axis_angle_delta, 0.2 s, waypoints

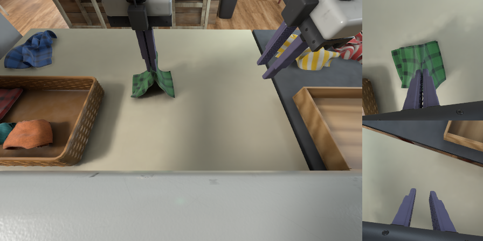R 426 -209 906, 21 0 -98, -96 -17 -21, 30. L 483 85 862, 0 1 -100, 3 -100 -1, 3. Base. Head 0 60. Camera 137 0 1145, 50 0 -87, 0 -100 0

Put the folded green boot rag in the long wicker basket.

right position: 0.0 0.0 0.0
left position: 0.0 0.1 2.3; rotation: 0.88 0.44 0.15 0.1; gripper: 0.2
base: 0.0 0.0 0.0
